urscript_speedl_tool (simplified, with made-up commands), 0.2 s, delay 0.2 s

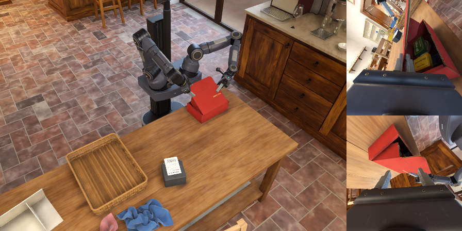R 120 1146 1384, 53 78 33, -17 -28 94, 75. L 306 1234 1479, -56 20 -81, -30 86 42, 7. Base. Camera 2112, 0 71 71, 100 0 0

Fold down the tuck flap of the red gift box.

right: speedl(in_tool([-0.177, 0.055, 0.112, 0.01, 0.99, -0.58]), a=5)
right: rq_move(81)
left: speedl(in_tool([0.000, 0.000, 0.000, 0.00, 0.00, 0.00]), a=5)
left: rq_move(252)
set_base([0.000, 0.000, 0.00])
